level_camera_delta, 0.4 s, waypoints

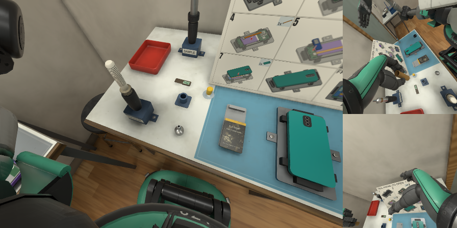R 382 -98 179, -75 48 45, 56 11 82, 96, tips 15 -12 123, 21 106 124, 4 106 125, -13 107 122, -28 104 102. L 2 33 234, 0 100 -2, -97 1 26, 11, tips 15 -33 124, 23 -60 125, 6 -58 125, -10 -43 56, -22 -42 51. Base. Head 16 45. Camera 1125, -8 88 47, 100 9 0

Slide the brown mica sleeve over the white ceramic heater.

R498499498500500500500 L498499498500500500489t501489497i499505498m500505497r500500500l501501501 B439531585 E499499
